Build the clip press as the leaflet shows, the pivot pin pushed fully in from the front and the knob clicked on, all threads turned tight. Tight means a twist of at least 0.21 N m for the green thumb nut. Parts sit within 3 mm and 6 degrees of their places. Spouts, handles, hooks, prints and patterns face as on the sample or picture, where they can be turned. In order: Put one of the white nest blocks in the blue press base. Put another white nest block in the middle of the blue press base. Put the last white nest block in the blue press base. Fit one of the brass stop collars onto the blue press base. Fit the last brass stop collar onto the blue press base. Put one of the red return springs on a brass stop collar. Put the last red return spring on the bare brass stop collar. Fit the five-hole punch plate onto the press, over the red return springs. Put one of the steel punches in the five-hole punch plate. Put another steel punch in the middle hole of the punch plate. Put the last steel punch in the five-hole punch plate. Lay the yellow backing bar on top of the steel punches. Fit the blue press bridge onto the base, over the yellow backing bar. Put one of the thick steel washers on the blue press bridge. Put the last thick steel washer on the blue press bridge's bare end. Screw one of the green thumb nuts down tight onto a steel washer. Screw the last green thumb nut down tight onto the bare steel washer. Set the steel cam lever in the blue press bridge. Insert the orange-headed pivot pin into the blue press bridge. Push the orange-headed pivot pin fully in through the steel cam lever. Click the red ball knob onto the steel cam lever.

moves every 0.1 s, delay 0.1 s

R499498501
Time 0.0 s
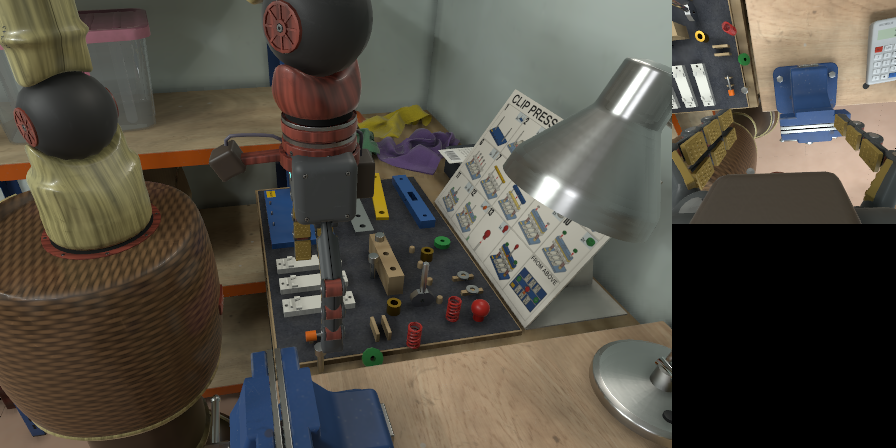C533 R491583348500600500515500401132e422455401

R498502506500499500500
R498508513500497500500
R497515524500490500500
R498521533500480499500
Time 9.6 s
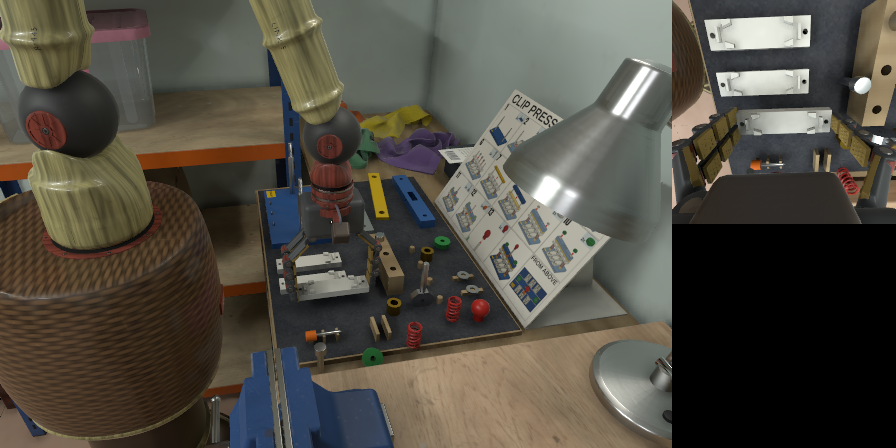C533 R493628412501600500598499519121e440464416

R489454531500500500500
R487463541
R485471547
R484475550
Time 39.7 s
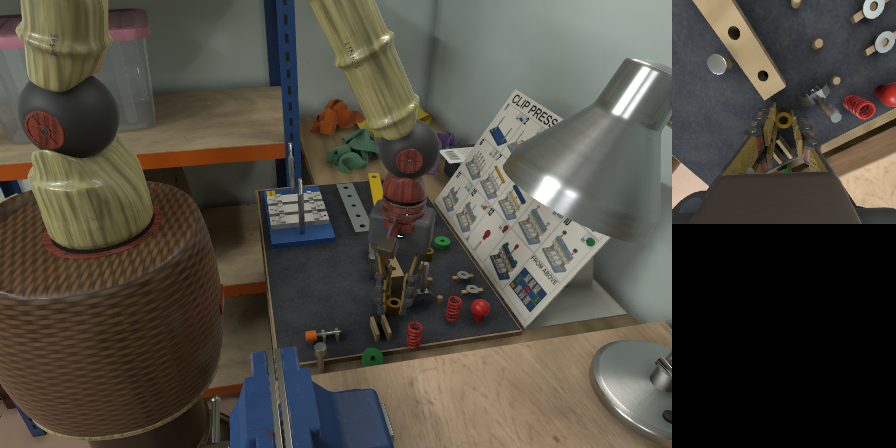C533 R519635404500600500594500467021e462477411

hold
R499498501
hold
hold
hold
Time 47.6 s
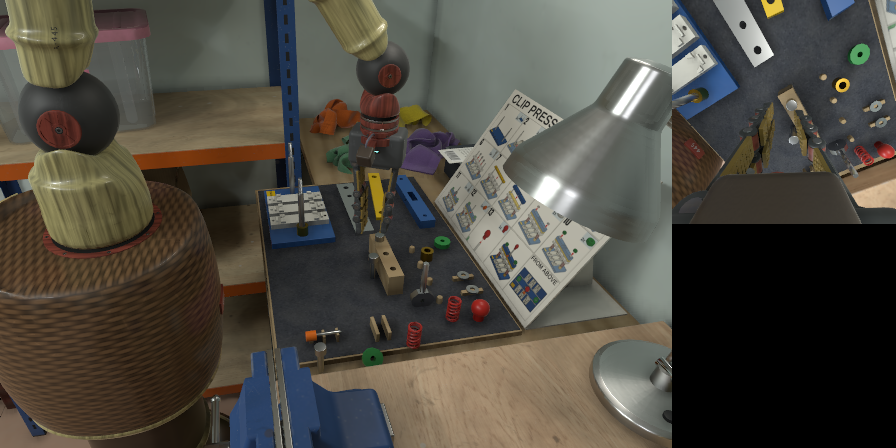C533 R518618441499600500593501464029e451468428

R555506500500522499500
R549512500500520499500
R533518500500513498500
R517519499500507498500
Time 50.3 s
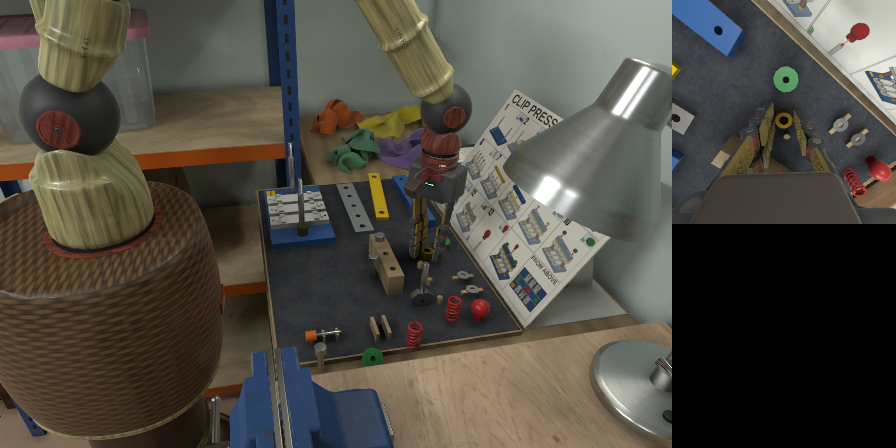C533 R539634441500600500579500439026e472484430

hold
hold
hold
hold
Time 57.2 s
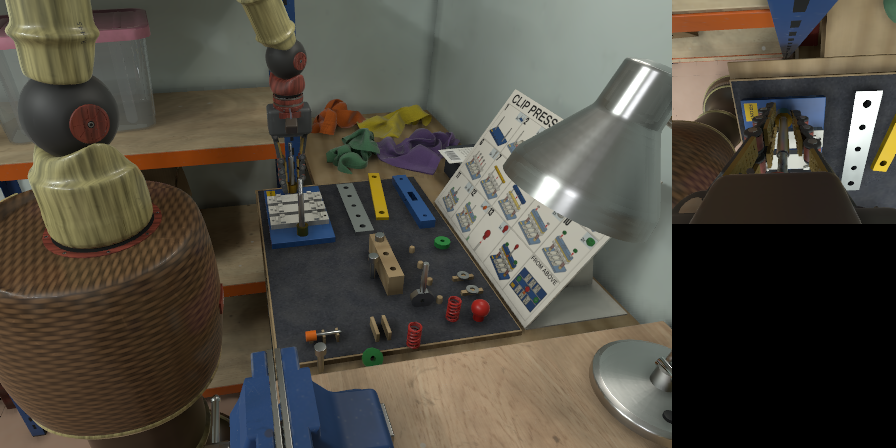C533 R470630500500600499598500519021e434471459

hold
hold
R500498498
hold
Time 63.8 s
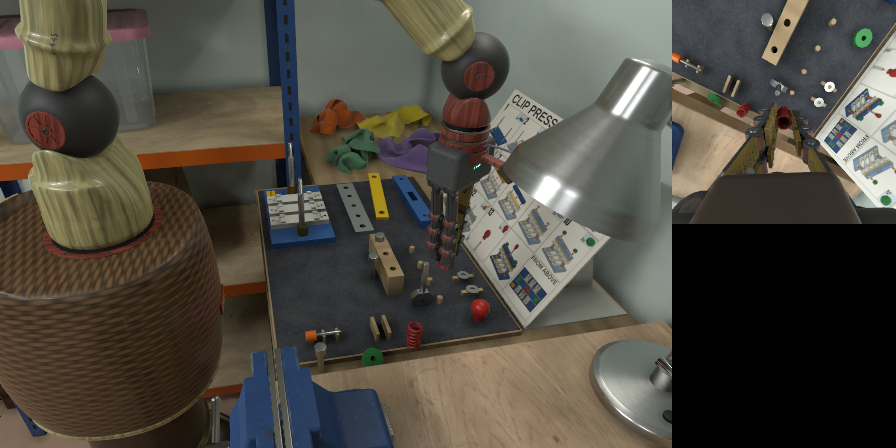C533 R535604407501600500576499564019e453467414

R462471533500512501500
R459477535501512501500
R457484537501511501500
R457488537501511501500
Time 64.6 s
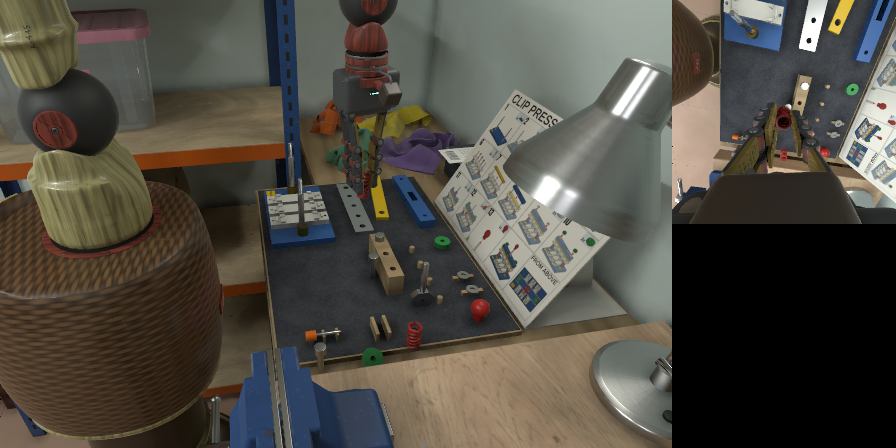C533 R502591437501600500593499537019e421455423

R456493537501512501500
R456493537501511501500
R458496535501509501500
R463500531501507501500
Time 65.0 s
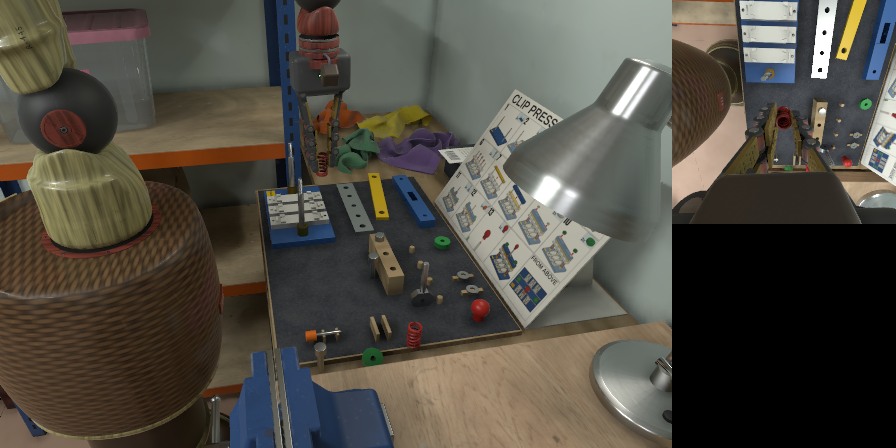C533 R487589450501600499597499524019e411453423

R474506521
R486511511
R495509503
hold
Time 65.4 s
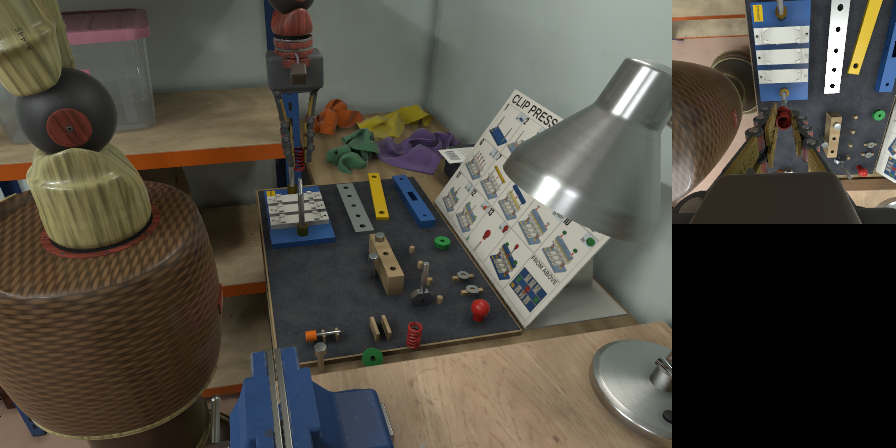C533 R478593458500600500598500519019e407453423

hold
hold
hold
hold
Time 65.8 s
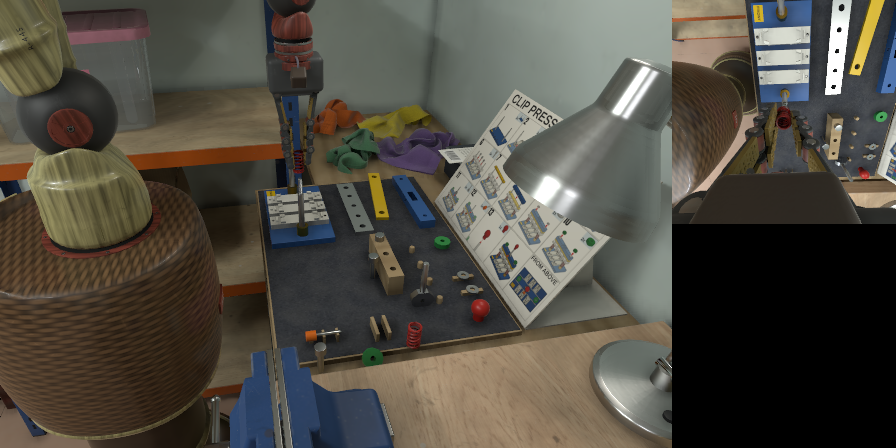C533 R477592458500600500598500519019e407453423

hold
R499498498
hold
hold
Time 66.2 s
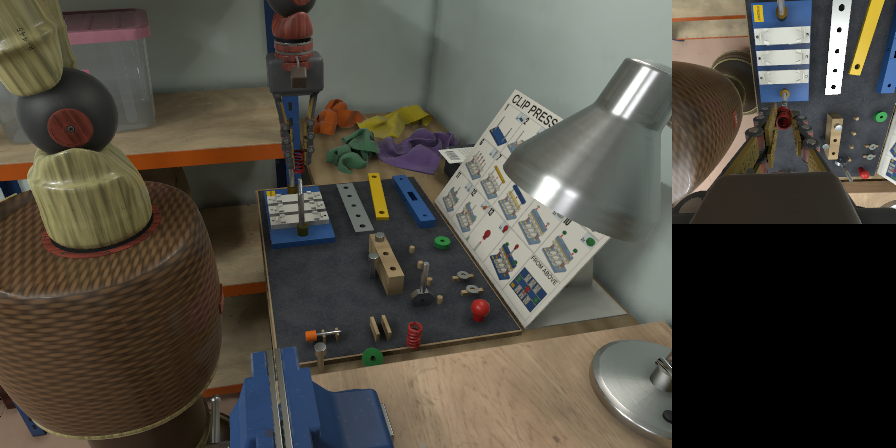C533 R477592458500600500598500519019e407453423

hold
R500505500
R501512500
R500519500
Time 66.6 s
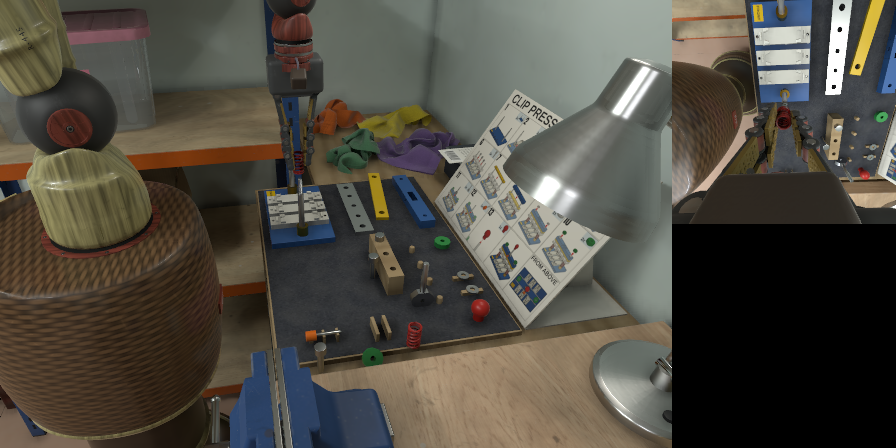C533 R477594458500600500598500519019e408453423

R500522499e519504510
R499526499e522505511
R499528499501500500500e524508512
R499529499e524510512
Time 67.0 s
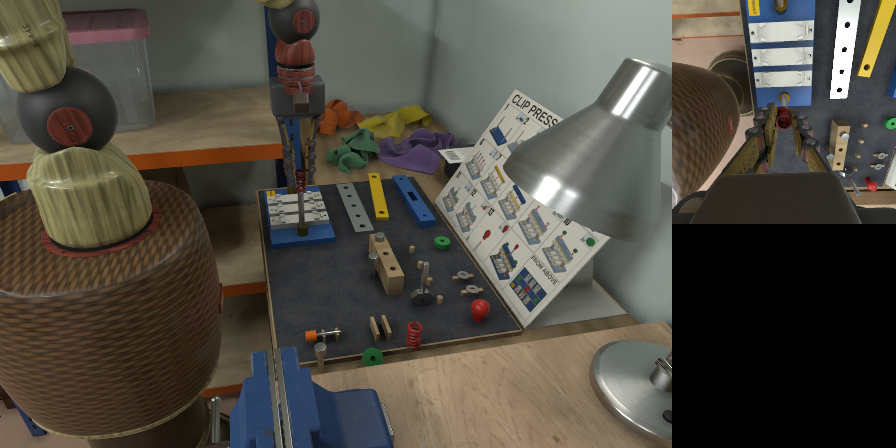C533 R478604458500600500598500519019e415455427

R499529499e525510512
R499529499
R499528499500500499512
R499524499
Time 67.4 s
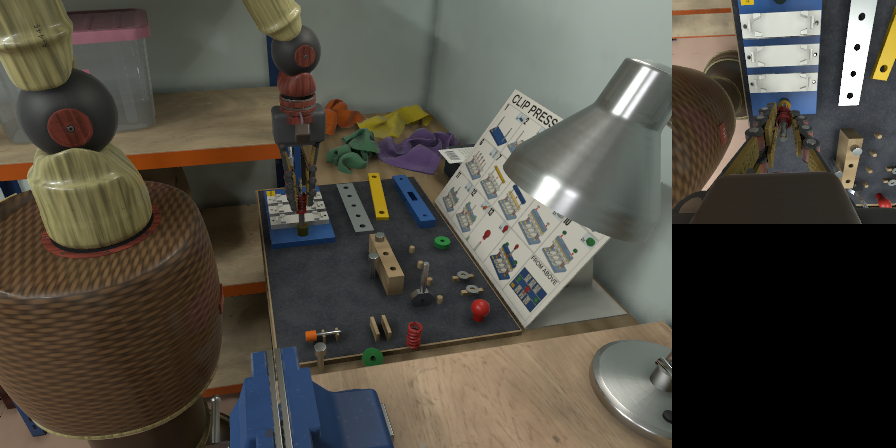C533 R478617458499600500598501519019e425459432

R499517499501500500500
R499508499
R499502499
hold
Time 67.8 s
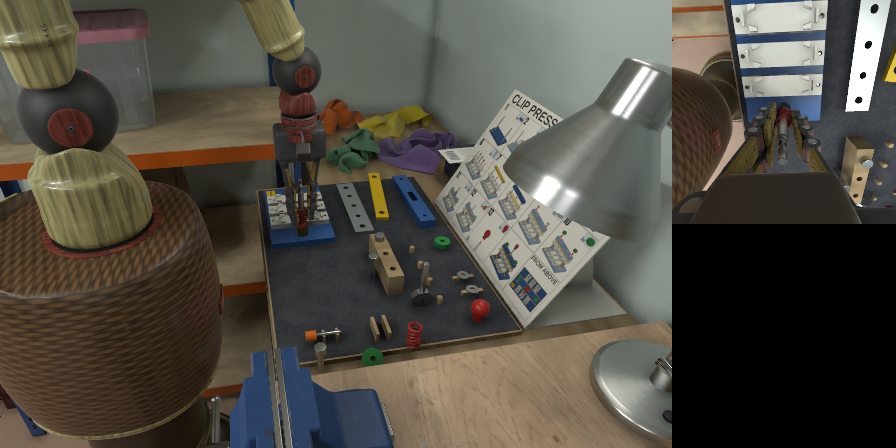C533 R478623458499600501598500519023e431463435

hold
hold
hold
R501495489
R504490478500500500505
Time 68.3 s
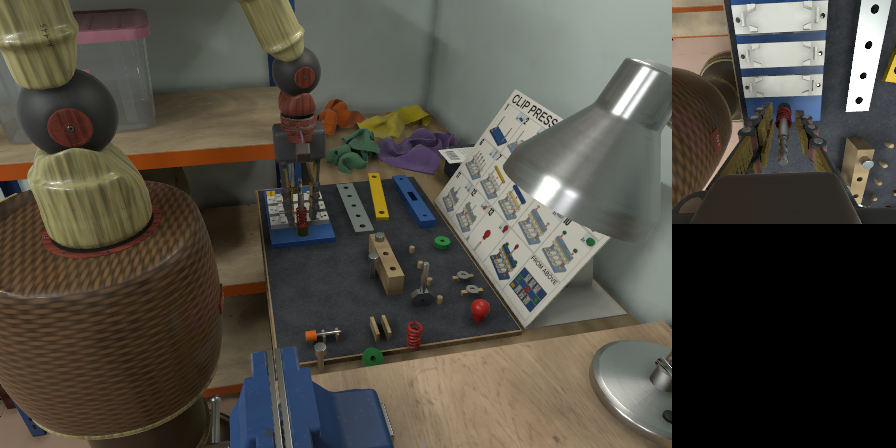C533 R478624458499600501598500519031e431462434

R507486464500499500500
R511484455500497500500
R517487451499493499500
R523491450499489499500
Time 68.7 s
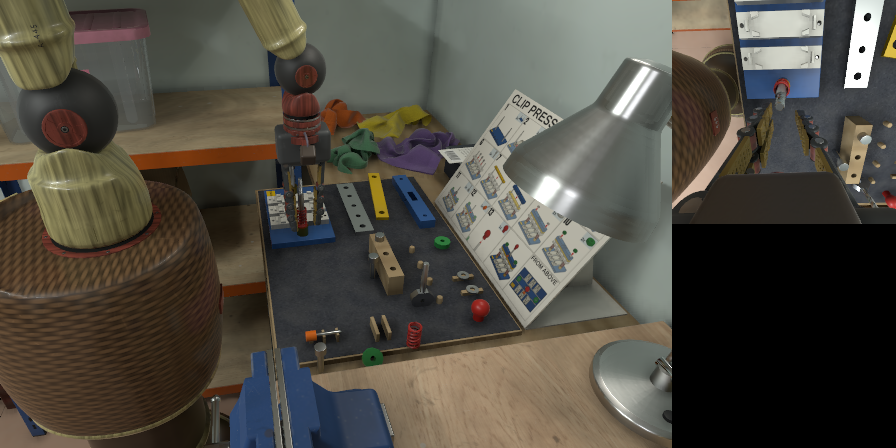C533 R482618443499600502598500522036e428460426

R529497452499486500500
R533500454499485500500
R534503455498484500500
R534503455498484499500
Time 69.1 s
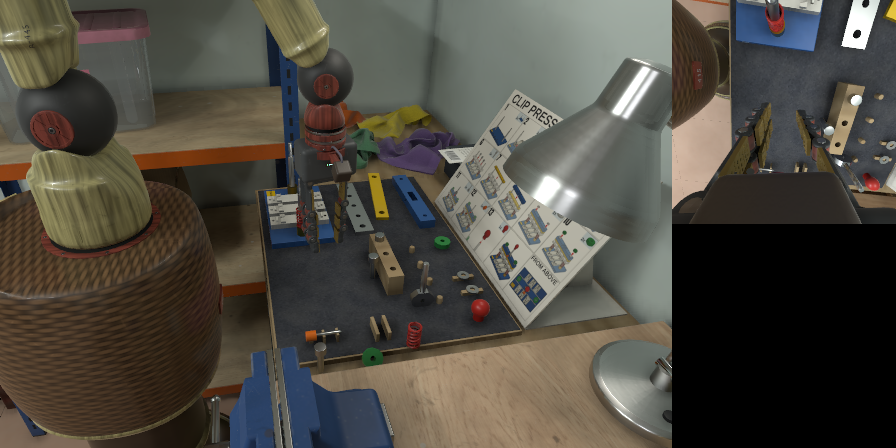C533 R494618424499600502591500540036e437462419

R534503455499485499500
R534503455499485499500
R534504455499485499500
R535504456498485499500
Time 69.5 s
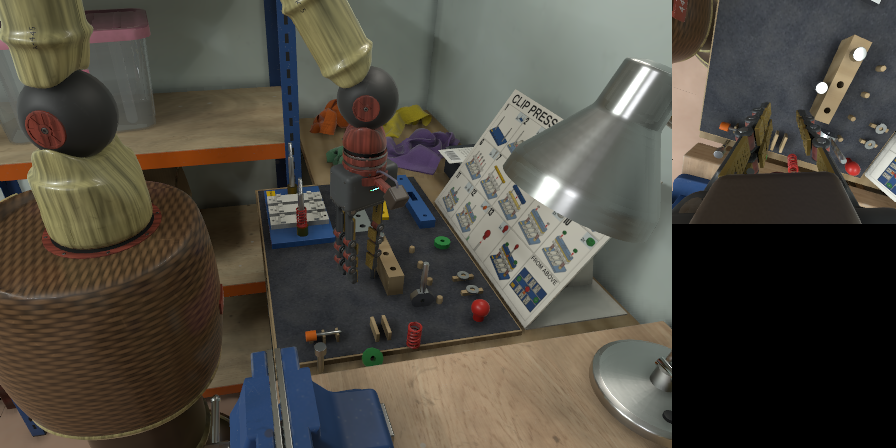C533 R506619409499600502582500557036e445465414

R534503457498485499500
R532503460499487499500
R525502468499491499500
R517501477
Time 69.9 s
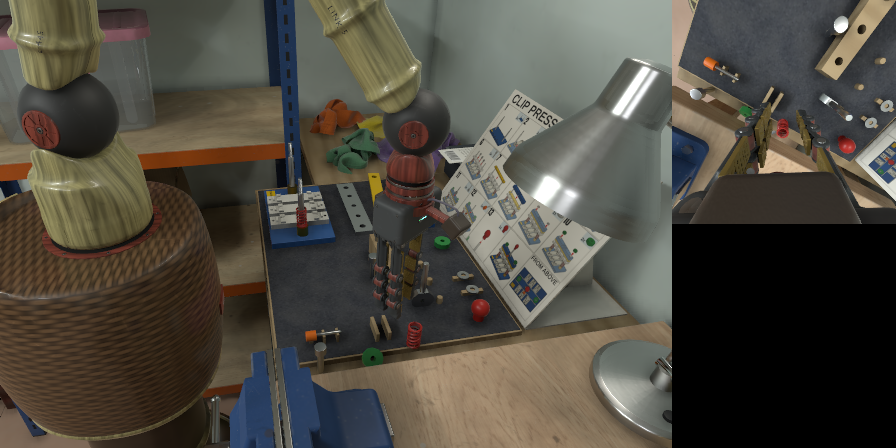C533 R520621391500600501569500572036e455471406

R508499489
R502499497
hold
hold
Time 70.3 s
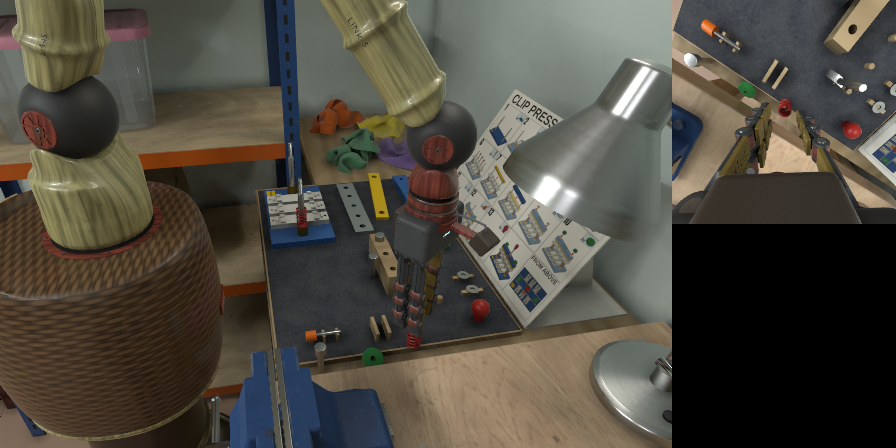C533 R525622385500600500567500575036e458473403

hold
hold
R499498502
hold
R499498502
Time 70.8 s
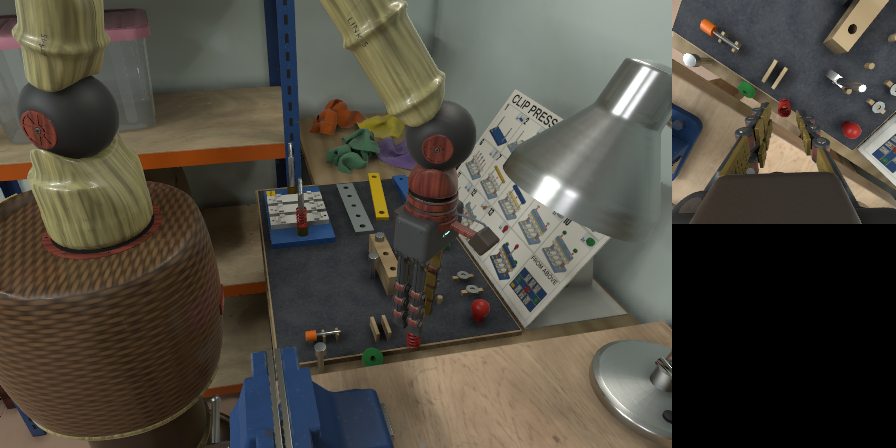C533 R525622386500600500567500575036e458473403

hold
hold
R499505500
R499512500
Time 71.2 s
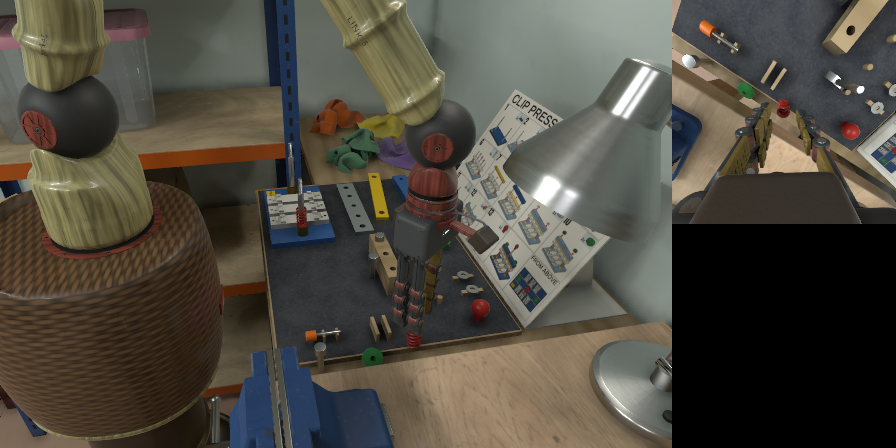C533 R525623386500600500567500575036e458474403

R499518500
R500518500500500500474
R499515500
R499510500
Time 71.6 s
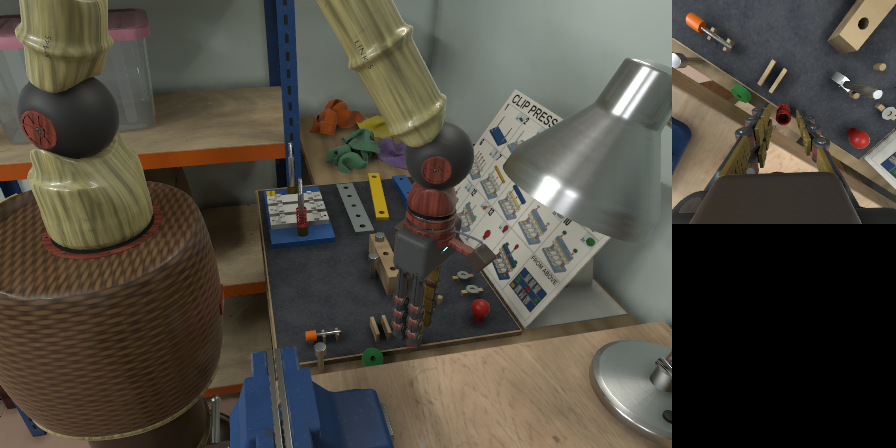C533 R526631386500600500567500575036e463478402

hold
R498500501
hold
hold
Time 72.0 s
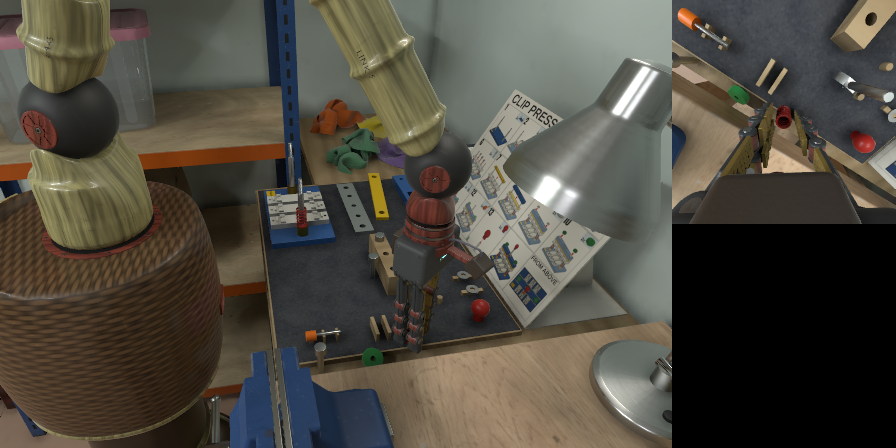C533 R525632386500600500567500575022e463479401

hold
hold
R499490501
R497481503
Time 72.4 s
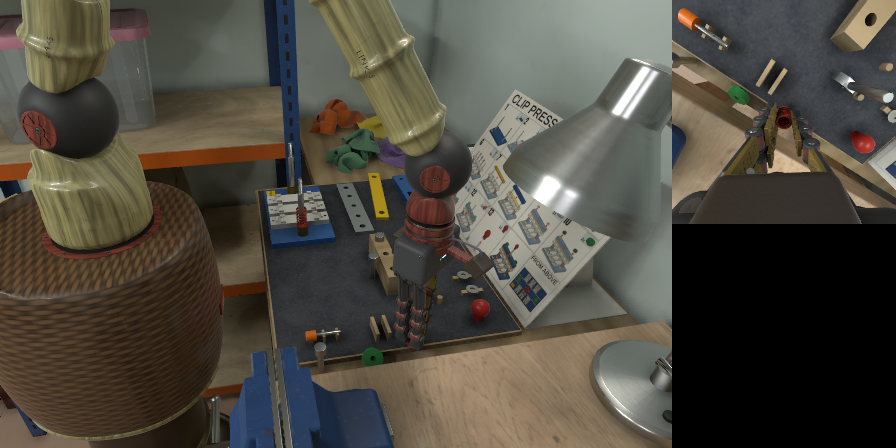C533 R525631386500600500567500575019e463478402

R492475513
R486475526500502500500
R481478538500504500500
R478480546500506500500
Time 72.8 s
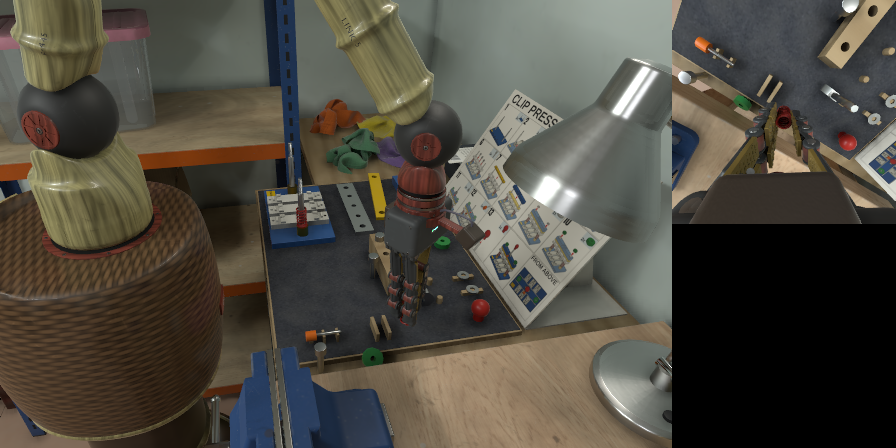C533 R522623392501600500568500573019e457473405

R476483549501508500500
R476483549501509501500
R476484548501509501500
R477483548501509500500
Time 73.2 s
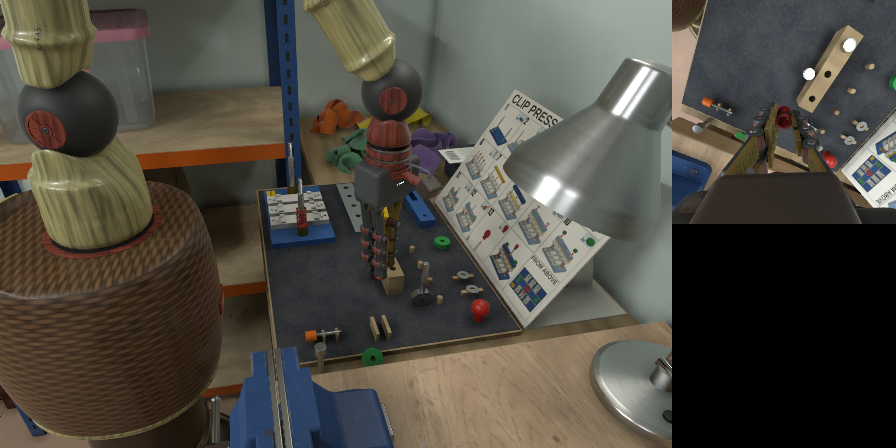C533 R512616412501600499576500565019e447466415

R476483548501509500500
R476483548501509501500
R476483548501509501500
R476483548501509501500
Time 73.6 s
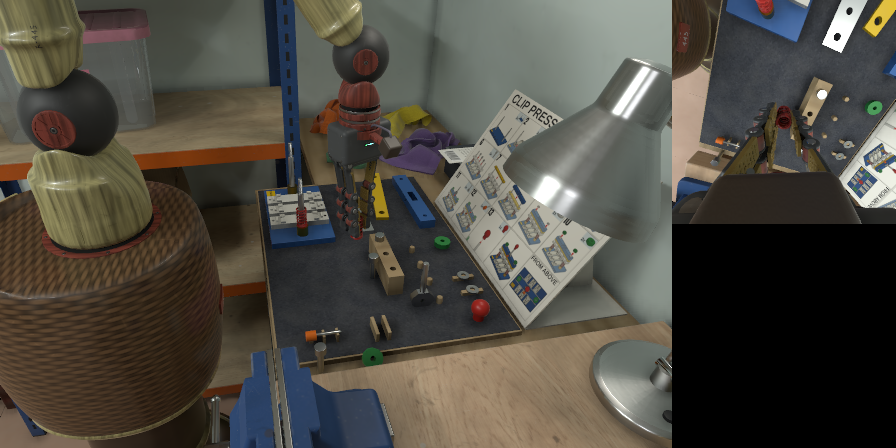C533 R502609434501600499584500554019e433460424

R476483547502509500500
R476483547502509500500
R476483547501509500500
R476483548501509501500
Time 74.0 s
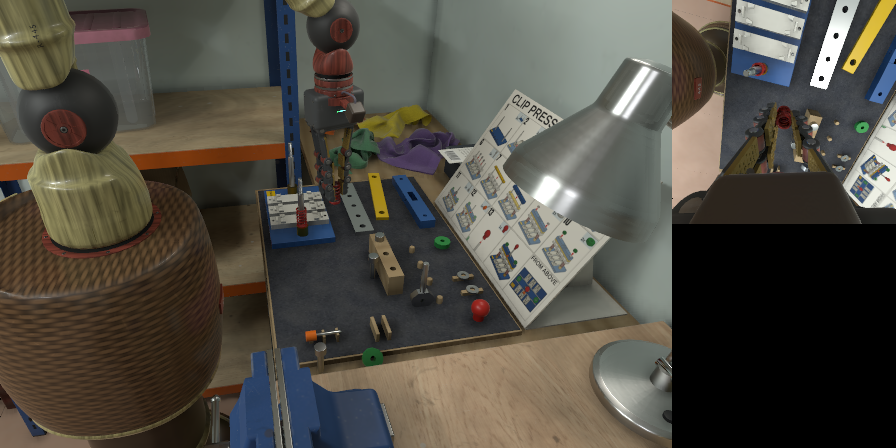C533 R493603451501600499590499544019e426457427

R477483548501509501500
R477482548502509501500
R477482548502509501500
R476483548502509501500
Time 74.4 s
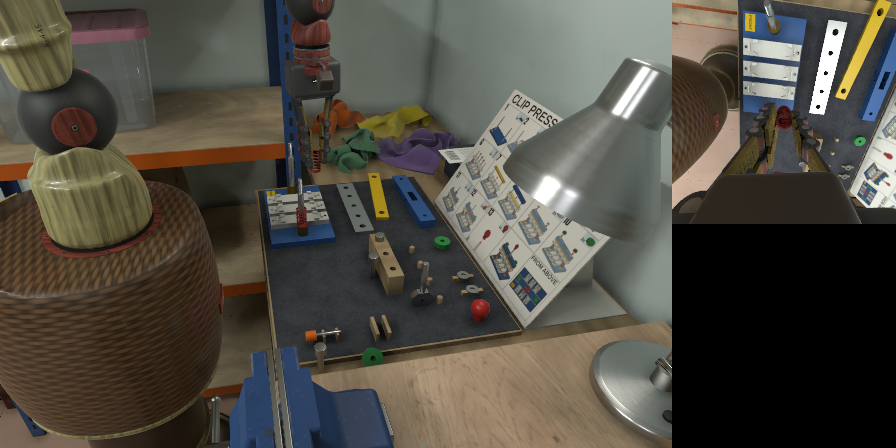C533 R484597471501600499595499533019e419455431

R476483547501508501500
R477484547501508500500
R479486544501506500500
R481492539501504501500
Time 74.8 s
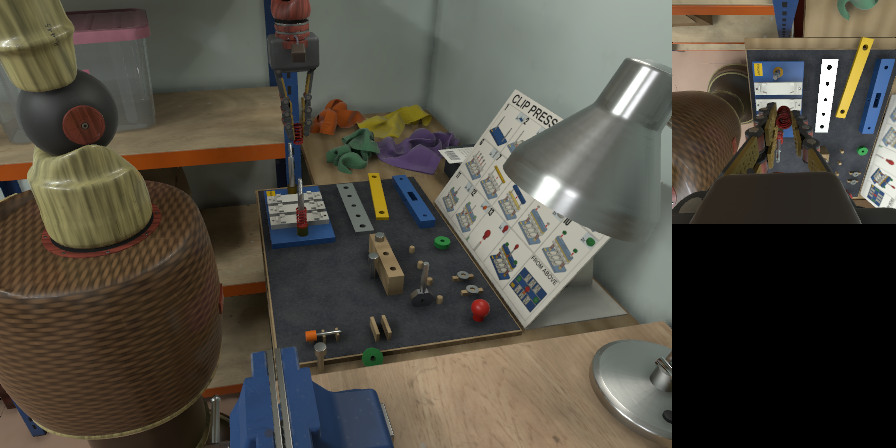C533 R473590492501600499598499521019e414454435

R487501526
R493507513
R497507503
hold
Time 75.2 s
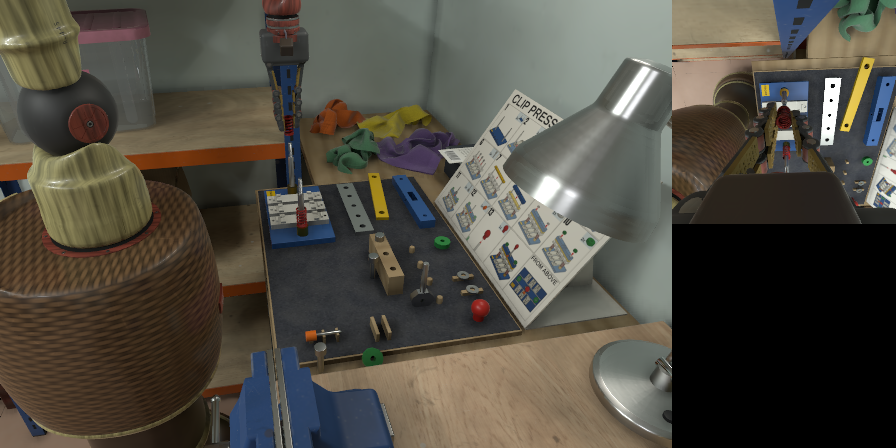C533 R469592500500600499598500519019e416455439

hold
hold
hold
hold
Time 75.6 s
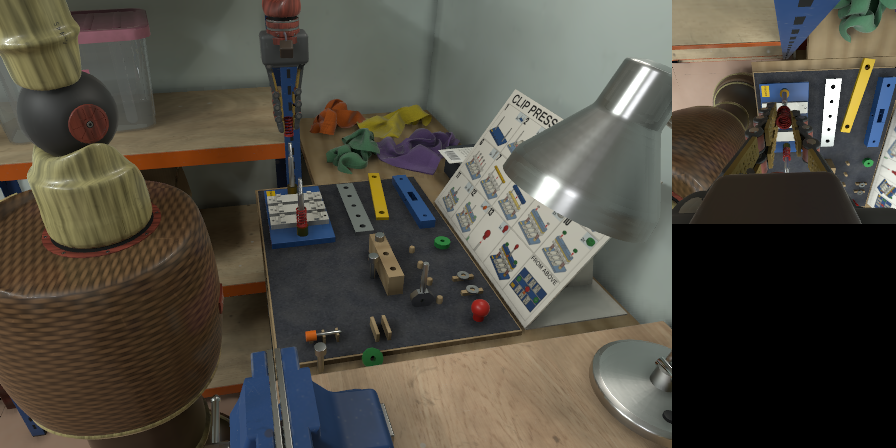C533 R469592500500600500598500519019e416455439

hold
R500498498
hold
R499498498
hold
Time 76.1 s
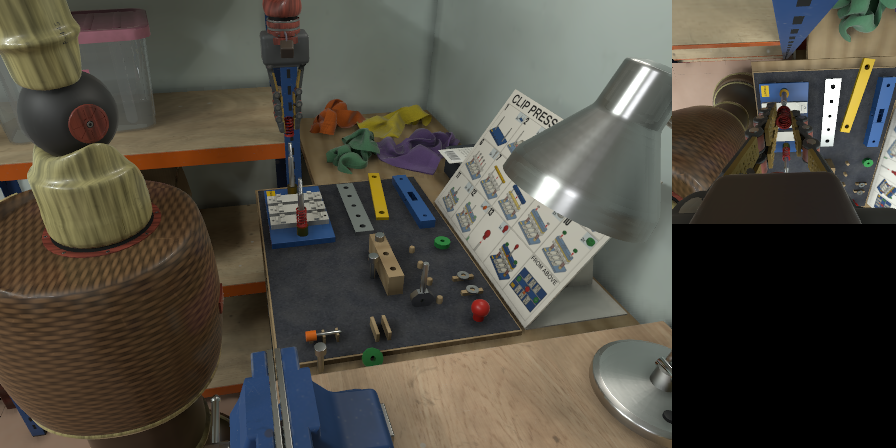C533 R470592500500600500598500519019e416455439

hold
R499505499
R499512499
R499519499
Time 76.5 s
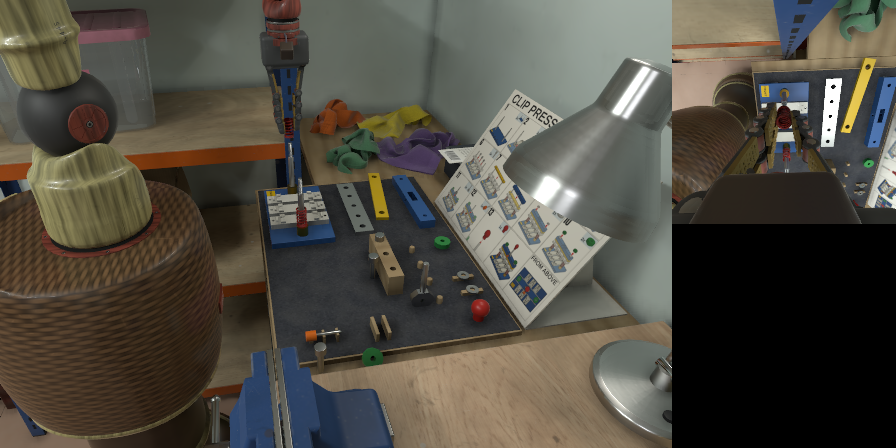C533 R469595499500600500598500519019e417456440

R500522500
R499526499
R499528499
R499529499
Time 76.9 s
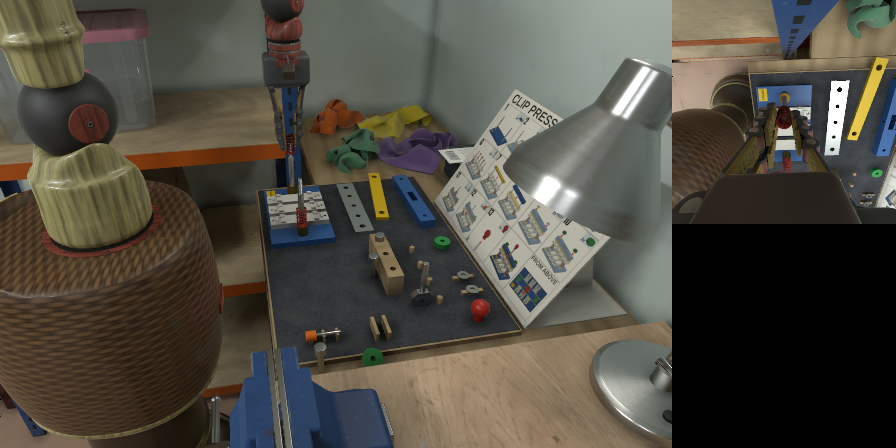C533 R470604500500600499598500519019e421458444

R499529499
R499529499
R500528499501500500512
R500524500
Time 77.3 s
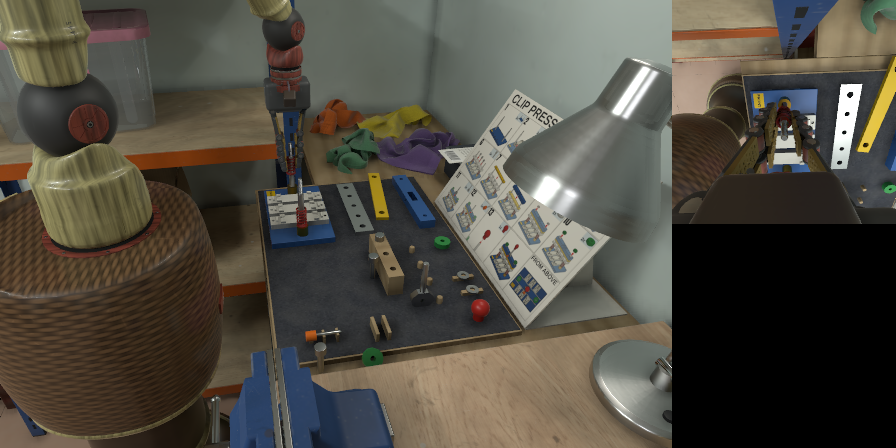C533 R469617499500600500598500519019e426463450

R499517499
R498508499
hold
hold
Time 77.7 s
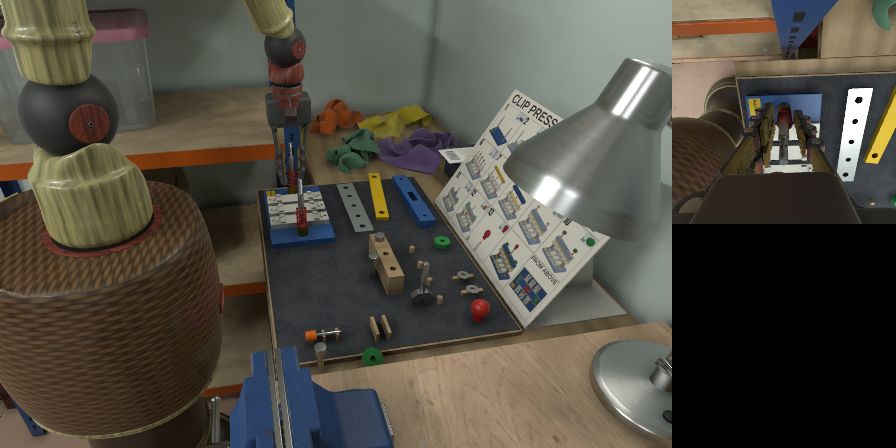C533 R469624500500600500598500519031e430467455

hold
hold
R500499499
hold
hold
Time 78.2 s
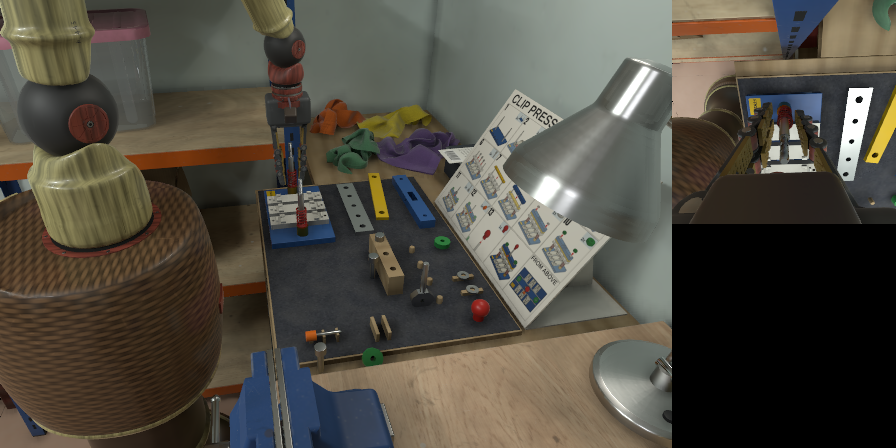C533 R470624500500600500598500519031e430467455

hold
R501494489
R503490478500500499522
R508485465
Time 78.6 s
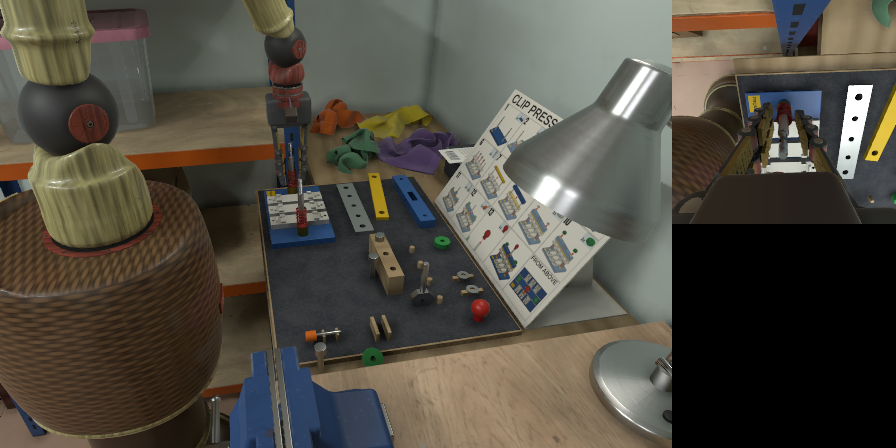C533 R470623497500600500598500519031e430467454

R513484459
R521490466
R529500480
R540510496
